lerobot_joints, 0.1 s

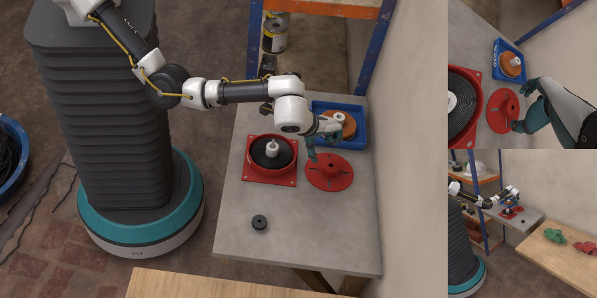R joints 38 28 65 48 -69 -65, 617 -425 949, 27 -19 -94, 70 71 6, 62, tips 15 8 124, 24 85 125, 6 85 125, -10 41 66, -21 39 60. Torso joints 427. Base. Camera 319 -1198 1884, 3 64 -77, 100 -3 1
{"j1.pos": 38.3, "j2.pos": 28.4, "j3.pos": 64.6, "j4.pos": 48.4, "j5.pos": -69.0, "j6.pos": -65.4, "grip.pos": 65, "thumb_x.pos": 15.4, "thumb_y.pos": 8.2, "thumb_z.pos": 124.0, "index_x.pos": 24.2, "index_y.pos": 85.4, "index_z.pos": 125.2, "middle_x.pos": 6.2, "middle_y.pos": 85.3, "middle_z.pos": 124.9, "ring_x.pos": -9.9, "ring_y.pos": 40.5, "ring_z.pos": 65.7, "little_x.pos": -21.4, "little_y.pos": 38.7, "little_z.pos": 59.8, "t1.pos": 427.1, "forward.pos": 0.0, "left.pos": 0.0, "turn_left.pos": 0.0}

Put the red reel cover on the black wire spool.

{"j1.pos": 43.9, "j2.pos": 25.4, "j3.pos": 52.6, "j4.pos": 44.7, "j5.pos": -61.7, "j6.pos": -68.7, "grip.pos": 65, "thumb_x.pos": 15.4, "thumb_y.pos": 8.5, "thumb_z.pos": 124.0, "index_x.pos": 24.7, "index_y.pos": 85.8, "index_z.pos": 125.1, "middle_x.pos": 6.1, "middle_y.pos": 86.0, "middle_z.pos": 125.0, "ring_x.pos": -9.9, "ring_y.pos": 40.5, "ring_z.pos": 65.1, "little_x.pos": -21.2, "little_y.pos": 38.6, "little_z.pos": 59.9, "t1.pos": 427.1, "forward.pos": -0.1, "left.pos": 0.0, "turn_left.pos": 0.0}
